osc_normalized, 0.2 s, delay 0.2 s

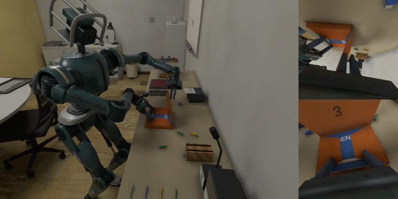R 361 180 815, 69 25 -68, 33 -94 0, 89. L 444 318 890, 18 -79 -59, 98 17 6, 10. Base. Camera 762 -697 1435, -39 79 -47, 90 43 -2

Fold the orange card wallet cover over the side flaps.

[0.000, 0.000, 0.000, 0.000, 0.000, 0.000, -0.62, -0.106, -0.073, -0.034, 0.076, -0.028, 0.109, 0.88, 0.000, 0.000, 0.000]
